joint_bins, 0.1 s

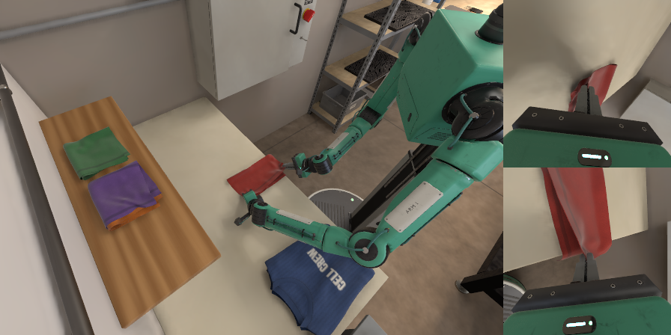R joints 5 0 -56 81 -45 -76 8, 477 11 817, 70 -27 -66, 51 -44 74, 2. L joints 28 35 -52 65 100 -36 30, 635 222 817, 37 -66 -66, 52 -44 73, 2. Torso joints 847. Base. Camera 569 742 1776, 6 -58 -81, -98 -18 5

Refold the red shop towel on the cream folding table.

128 128 128 127 128 128 129 2 128 128 128 128 128 128 128 12 128 128 128 128
